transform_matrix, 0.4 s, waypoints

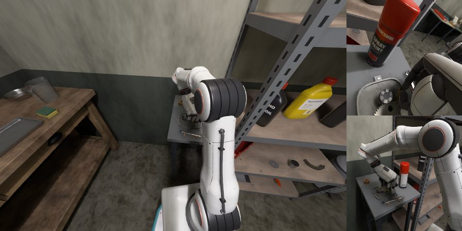R 524 -56 53, 2 0 -100, -89 -45 -2, 0, tips 24 52 155, 26 80 157, 9 62 91, -14 58 80, -31 59 73. Base. Camera 23 146 616, 70 -9 -70, -13 -99 0
matrix: 0.450 -0.893 0.019 0.524 -0.893 -0.450 -0.002 -0.056 0.010 -0.016 -1.000 0.053; gripper: 0.000; thumb: 0.024 0.052 0.155; index: 0.026 0.080 0.157; middle: 0.009 0.062 0.091; ring: -0.014 0.058 0.080; little: -0.031 0.059 0.073
base: 0.000 0.000 0.000

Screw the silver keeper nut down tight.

matrix: 0.496 -0.868 0.007 0.524 -0.868 -0.496 0.003 -0.056 0.001 -0.008 -1.000 0.051; gripper: 0.001; thumb: 0.024 0.049 0.155; index: 0.025 0.082 0.157; middle: 0.009 0.061 0.093; ring: -0.014 0.057 0.082; little: -0.031 0.058 0.075
